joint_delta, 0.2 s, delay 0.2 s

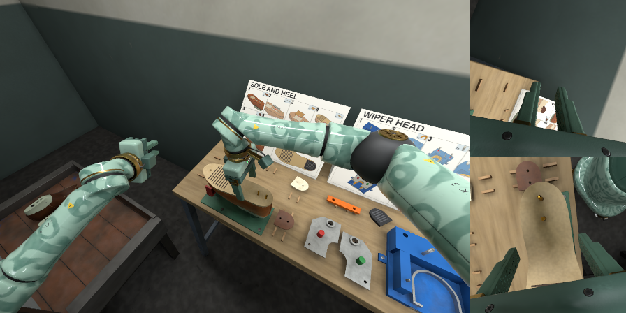R joints 81 8 -89 77 -144 121 144, 465 -36 959, -9 -20 -98, -89 45 -1, 81. L joints 18 37 -23 120 24 -65 144, 556 251 1024, 91 -8 -40, 40 -5 91, 22. Torso joints 386. Base. Head 0 46. Camera 131 0 1424, 70 0 -72, 0 -100 0

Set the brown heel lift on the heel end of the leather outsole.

R563525461566532493343500 B500500500 E500500
